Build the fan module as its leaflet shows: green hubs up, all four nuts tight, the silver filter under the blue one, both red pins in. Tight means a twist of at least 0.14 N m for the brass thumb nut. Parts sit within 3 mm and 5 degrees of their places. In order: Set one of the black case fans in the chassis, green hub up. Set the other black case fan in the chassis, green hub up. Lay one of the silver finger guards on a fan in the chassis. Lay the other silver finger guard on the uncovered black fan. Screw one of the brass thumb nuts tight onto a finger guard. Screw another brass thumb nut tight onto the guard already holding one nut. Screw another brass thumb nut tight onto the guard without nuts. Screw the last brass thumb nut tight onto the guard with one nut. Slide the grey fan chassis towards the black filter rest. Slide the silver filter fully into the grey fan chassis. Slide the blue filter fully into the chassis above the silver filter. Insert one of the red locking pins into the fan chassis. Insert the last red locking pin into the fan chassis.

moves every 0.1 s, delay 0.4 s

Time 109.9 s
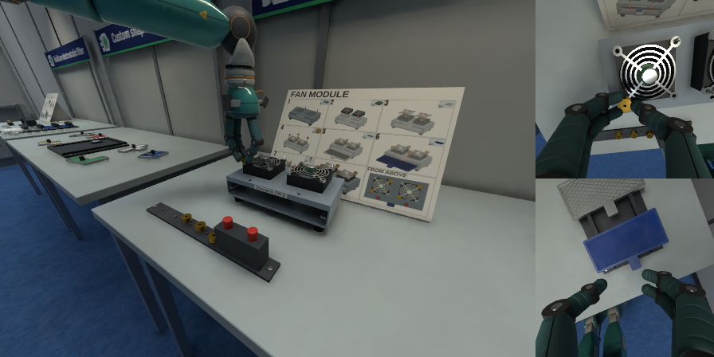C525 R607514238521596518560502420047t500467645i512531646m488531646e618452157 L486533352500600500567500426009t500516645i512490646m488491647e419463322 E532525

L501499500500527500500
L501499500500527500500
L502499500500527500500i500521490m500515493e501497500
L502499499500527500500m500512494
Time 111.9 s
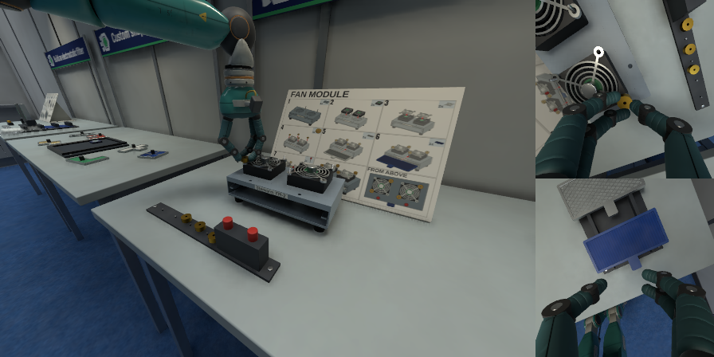C525 R607514238521596518560502420047t500467645i512531646m488531646e618452157 L486533353500600500411500454004t500515644i512486647m488501643e419465322 E532525

hold
Lt500483492i500523489m500498501
Lt500494497i500509496m500499500
Lt500501500i500499500
Lt500502500i500499500m500498500
Lt500503500i500498500m500496500
Lt500504500i500497499m500495500
Lt500508500i500494499m500481502
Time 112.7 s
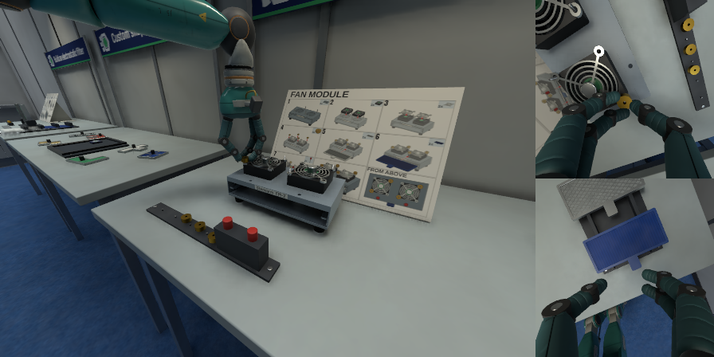C525 R607514238521596518560502420047t500467645i512531646m488531646e618452157 L486533353501600500412501453005t500515644i512485647m488500644e419465322 E532525

Lt500505501m500476503
Lt500502501i500497500m500476502
L500499500m500491501
Lm500500501
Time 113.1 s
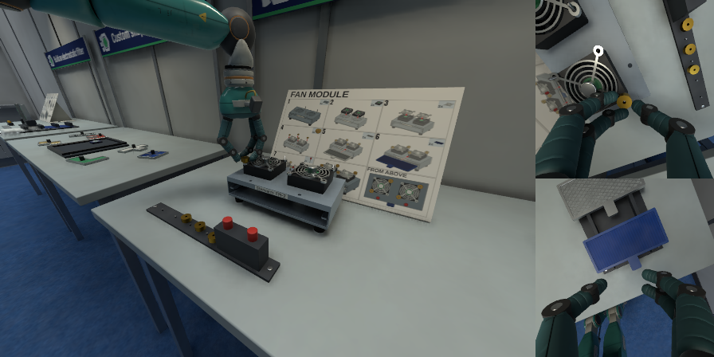C525 R607514238521596518560502420047t500467645i512531646m488531646e618452157 L486534353500600500411500453013t500520644i512482647m488497643e419465322 E532525

hold
L500499500m500503500
L499490499
L496481497500498500500m500501500
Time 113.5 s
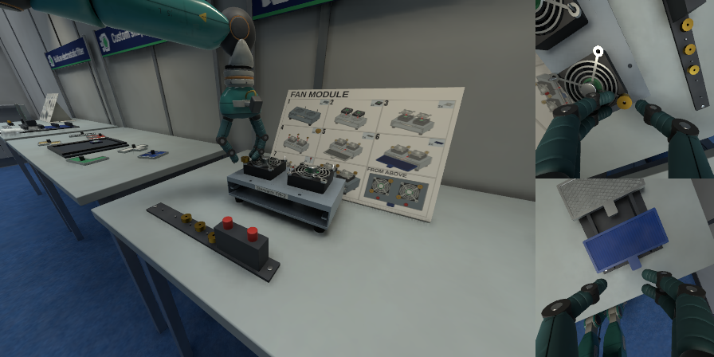C525 R607514238521596518560502420047t500467645i512531646m488531646e618452157 L486533353500600500411500454030t500523645i512478646m488474646e419465322 E532525

L491482491501486499500
L486488486503472498500
L483495484504462498500
L483501483503457497500
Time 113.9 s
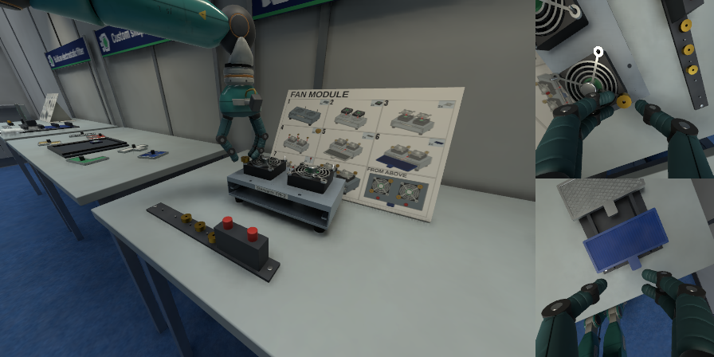C525 R607514238521596518560502420047t500467645i512531646m488531646e618452157 L486532353500600500411500454028t500523645i512478646m488477646e418464322 E532525

L485505484503455495500
L486506486503454494500
L487506487502453494500e484493490
L488507487500453494500
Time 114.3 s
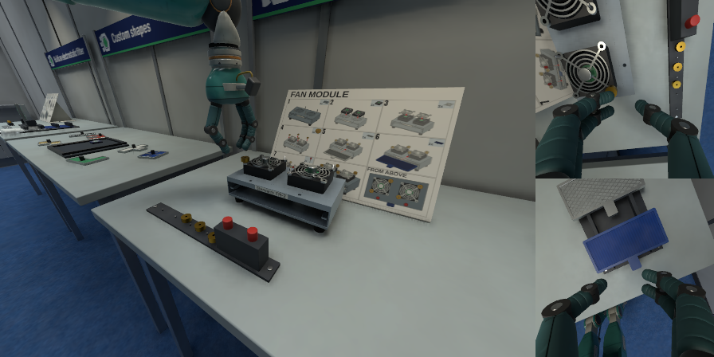C525 R607514238521596518560502420047t500467645i512531646m488531646e618452157 L480526346502600505441505420028t500523645i512478646m488478647e408459317 E532525

L489508488500453494500
L488509488499453494500
L488509489498453494500
L489509490497453494500
